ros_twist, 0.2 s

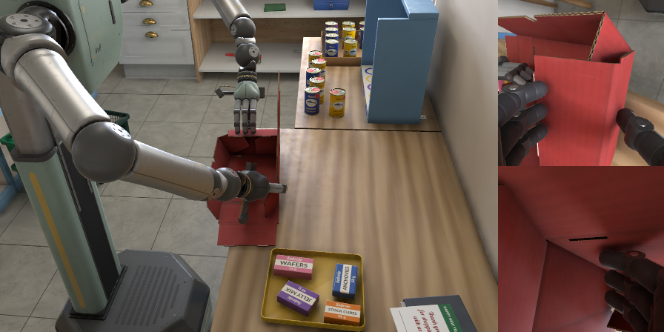R 536 -77 837, 37 73 -58, -92 34 -17, 49, tips 0 -37 145, 23 25 143, 0 30 147, -23 30 147. L 450 120 888, 4 -68 -74, -3 73 -68, 65, tips 0 42 145, 23 -40 146, 0 -40 147, -23 -40 147. Base. Camera 647 -1095 1642, -13 80 -58, 99 12 -5

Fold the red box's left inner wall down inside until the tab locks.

right_twist: {linear: {x: 0.000, y: 0.000, z: 0.000}, angular: {x: 0.00, y: 0.00, z: 0.00}}
right_gripper: {position: 0.047}
right_thumb: {thumb_x: 0.000, thumb_y: 0.000, thumb_z: 0.000}
right_index: {index_x: 0.000, index_y: 0.000, index_z: 0.000}
right_middle: {middle_x: 0.000, middle_y: 0.000, middle_z: 0.000}
right_ring: {ring_x: 0.000, ring_y: 0.000, ring_z: 0.000}
left_twist: {linear: {x: 0.004, y: -0.073, z: -0.014}, angular: {x: 0.57, y: 0.04, z: 0.02}}
left_gripper: {position: 0.064}
left_thumb: {thumb_x: 0.000, thumb_y: 0.000, thumb_z: 0.000}
left_index: {index_x: 0.000, index_y: 0.000, index_z: 0.000}
left_middle: {middle_x: 0.000, middle_y: 0.000, middle_z: 0.000}
left_ring: {ring_x: 0.000, ring_y: 0.000, ring_z: 0.000}
cmd_vel: {linear: {x: 0.000, y: 0.000}, angular: {z: 0.00}}
